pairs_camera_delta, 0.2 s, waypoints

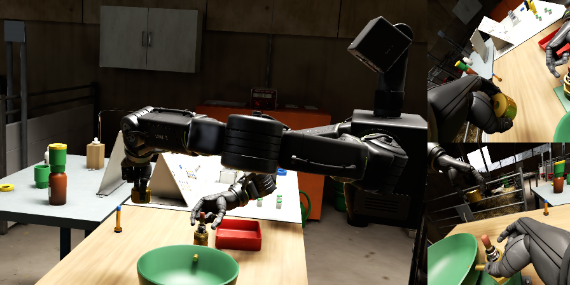R -25 201 1191, -32 66 -68, -94 -12 33, 27, tips 12 12 104, 12 66 105, 5 36 62, -8 33 56, -18 33 50. L -170 119 1122, -6 98 19, 24 20 -95, 39, tips 13 -15 105, 20 -66 105, 5 -66 105, -8 -36 47, -18 -35 43. Base. Camera 1339, 6 -98 -18

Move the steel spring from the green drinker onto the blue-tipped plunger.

R: position x=-2 y=+5 z=-6 rotation rx=+0.0 ry=+0.0 rz=+0.1 grip=+1 thumb thumb_x=+0 thumb_y=+0 thumb_z=+0 index index_x=+0 index_y=+0 index_z=+0 middle middle_x=+1 middle_y=+0 middle_z=+0 ring ring_x=+0 ring_y=+0 ring_z=+0 little little_x=+0 little_y=-1 little_z=+0 | L: position x=+0 y=-1 z=+0 grip=-15 thumb thumb_x=+2 thumb_y=-20 thumb_z=-4 index index_x=-1 index_y=+9 index_z=-1 middle middle_x=+0 middle_y=+11 middle_z=-2 ring ring_x=+0 ring_y=+1 ring_z=+0 little little_x=+0 little_y=+0 little_z=+0 | base forward=+0 left=+0 turn_left=+0.0
